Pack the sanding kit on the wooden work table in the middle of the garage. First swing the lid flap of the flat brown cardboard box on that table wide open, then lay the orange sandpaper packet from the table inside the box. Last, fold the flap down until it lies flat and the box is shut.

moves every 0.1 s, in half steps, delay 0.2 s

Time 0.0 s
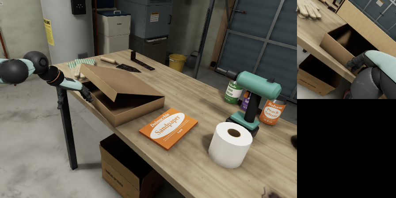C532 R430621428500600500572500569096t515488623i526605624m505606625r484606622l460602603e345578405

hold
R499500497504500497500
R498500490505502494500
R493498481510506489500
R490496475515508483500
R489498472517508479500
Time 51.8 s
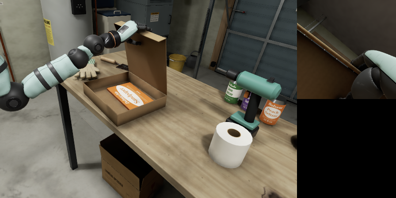C532 R495560473569545557535411529030t515516624i522567624m505556625r488563621l464584610e392597389

R433546445495500506500t500494500i501507500m500508500r499508500l499503500
R437552447493500505500t500492500i501510501m500514500r499514500l499506498
R440556449491500509500t500492500i501511500m500518500r499516500l498509497
R441560452491500514500t500496500i501508500m500516500l498507497
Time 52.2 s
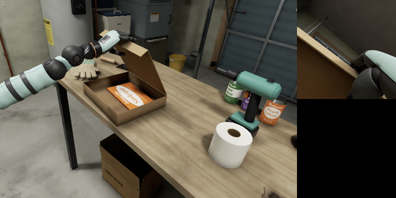C532 R479569460568548556537412531039t515512624i523571625m505561625r487568621l463588609e374599377

R448562457489500514500t500499500m500511500l499505498
R452562461487500514500t500502500
R465548472490500511500t500503500l500501500
R477536482493500510500t500503500
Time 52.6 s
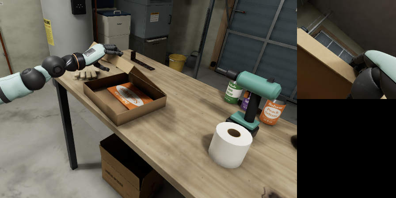C532 R466582449563558552545419537062t515505624i524583625m505581625r486583621l462593608e357597367

R491518491t500503500l500499500
R497506496t500503500l500498501
hold
Rl500498501
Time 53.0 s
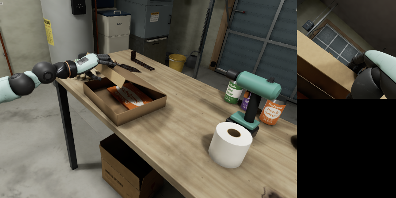C532 R460591445559565548550424541060t515509624i524583625m505583625r486583621l462593608e349595364

R500502500l501498501
R497514496496500503500l501497501
R492530489494498508500
R485550481492498512500l500498501
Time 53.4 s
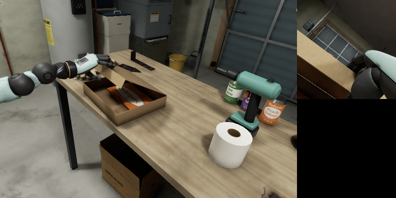C532 R460591445559565548550424541058t515510624i524583625m505583625r486583621l463590609e349595364

R479566479489500513500
R479566483490500511500l501497500
R484558488491500509500l500500499
R489548490493500510500l501497500
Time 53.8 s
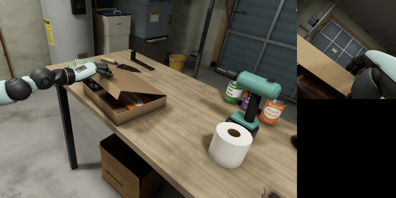C532 R457601441553572545555430546058t515510624i524583625m505583625r486584621l463588610e345593364

R492546494493500510500
R495540496495500506500l500502499
R495532496496500505500l499504498
R497518496496500503500l499504498
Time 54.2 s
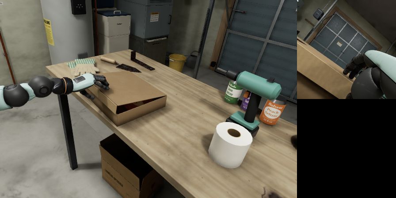C532 R453614439547578540560438550058t515510624i524583625m505583625r486584621l465580611e342592364

Rl499503498
Rl499503498
Rl499503498
Rl499504498
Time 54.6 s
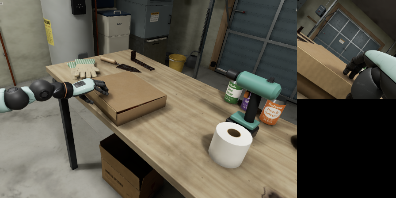C532 R453618438546580538561440551058t515510624i524583625m505583625r486584621l465580611e342592364

R500502500l499504498
R500506500l499504498
R500506500l499504498
R499506502l499503498
R500506500l499503498
R500506500l499503498
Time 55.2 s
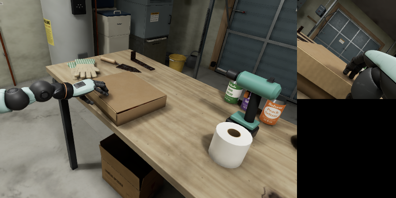C532 R453619438546580538561440551058t515510624i524583625m505583625r486584621l465580611e342592364

R500506500l499504498
R500506500l499504498
R500506500l499504498
R500508500l499504498
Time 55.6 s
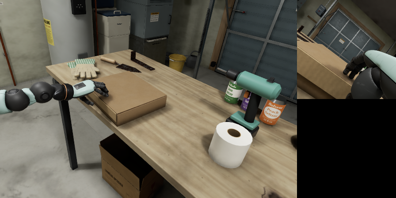C532 R453620438546580538561440551058t515510624i524583625m505583625r486584621l465580611e342592364

R500510500l499503498
R500500500500500500500l499503498
R500498500499500502500l499503498
Rl499504498
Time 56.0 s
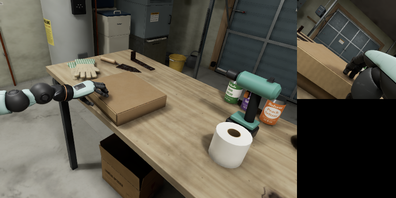C532 R453621438547579539561439551059t515510624i524584625m505584625r486584621l465580611e342592364

Rl499504498
Rl499504498
Rl499503498
Rt500499500i500501500m500501500r500501500l500501499
R500488500t500495500i500505500m500505500r500505500l499506499
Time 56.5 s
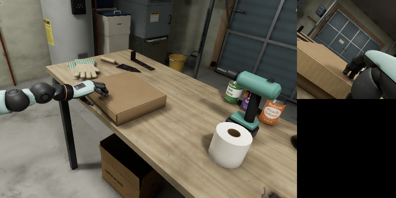C532 R453620438546580539561440551058t515510624i524584625m505584625r486584621l465580611e342592364

R500472500t500492500i501508500m500509500r499508500l498510497
R496452498t500490500i501510500m500510500r499510500
R492434494501500498500t500489500i501510500m500510500r499510500l498511496
R483424485505500494500t500489500i501507501m500510500r499511500l497514494
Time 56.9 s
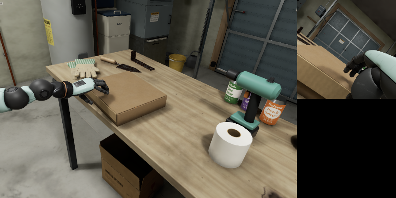C532 R453616438546580539561440551071t515504624i524590625m505591625r485590621l464585610e342592364

R476422480509500491500t500489499i501506500m500510500r499510500
R473428478509500491500i501507499m500508500r499508500
R476434480507500490500m500504500r500504500l499506497
R481450484506500492500l499506497
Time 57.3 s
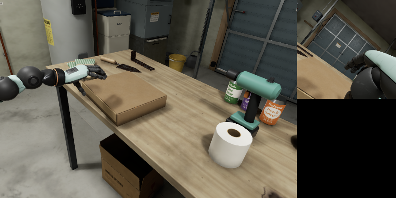C532 R448597434551575542558434548096t515489623i526602625m505605625r484605622l462595606e334590367

R488468492504500495500l499506497
R495484496
hold
hold
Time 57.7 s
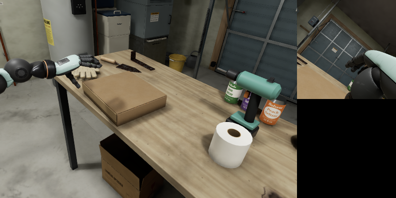C532 R445589432554572544555430546096t515488623i526606624m505606625r484607622l461601604e330588370

hold
hold
hold
hold
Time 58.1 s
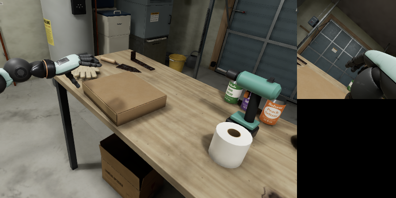C532 R445589432554572545555430546096t515488623i526606624m505606625r484607622l460602603e330588372

hold
hold
hold
hold
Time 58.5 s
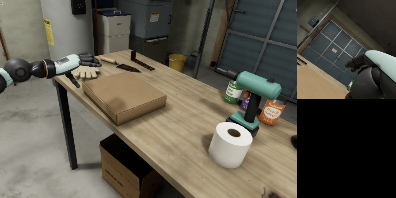C532 R445589432554572545555430546096t515488623i526606624m505606625r484607622l460602603e330588371

done
